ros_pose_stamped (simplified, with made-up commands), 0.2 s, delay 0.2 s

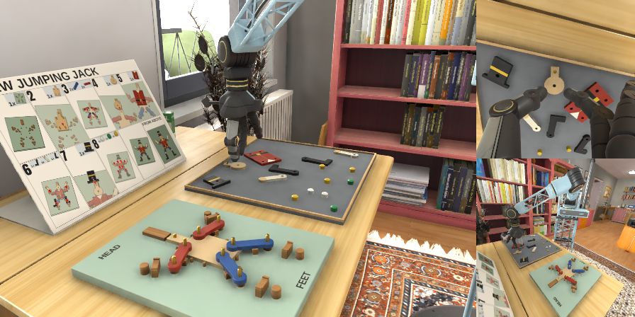R 652 -411 60, 0 0 -100, -56 -83 0, 30, tips 0 -28 176, 30 123 159, 0 25 178, -30 125 157. Base. Camera 931 579 421, -25 -90 -35, -96 28 -1
pose: {position: {x: 0.6522, y: -0.4110, z: 0.0596}, orientation: {x: -0.957, y: 0.291, z: -0.001, w: 0.000}}
gripper: {position: 0.0296}
thumb: {thumb_x: 0.0000, thumb_y: -0.0276, thumb_z: 0.1757}
index: {index_x: 0.0303, index_y: 0.1226, index_z: 0.1589}
middle: {middle_x: 0.0000, middle_y: 0.0253, middle_z: 0.1781}
ring: {ring_x: -0.0303, ring_y: 0.1246, ring_z: 0.1569}
base: {forward: 0.0000, left: 0.0000, turn_left: 0.000}

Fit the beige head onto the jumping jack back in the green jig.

pose: {position: {x: 0.6522, y: -0.4112, z: 0.0374}, orientation: {x: -0.958, y: 0.287, z: -0.001, w: 0.000}}
thumb: {thumb_x: 0.0000, thumb_y: -0.0281, thumb_z: 0.1759}
index: {index_x: 0.0303, index_y: 0.1249, index_z: 0.1566}
middle: {middle_x: 0.0000, middle_y: 0.0255, middle_z: 0.1774}
ring: {ring_x: -0.0303, ring_y: 0.1247, ring_z: 0.1568}
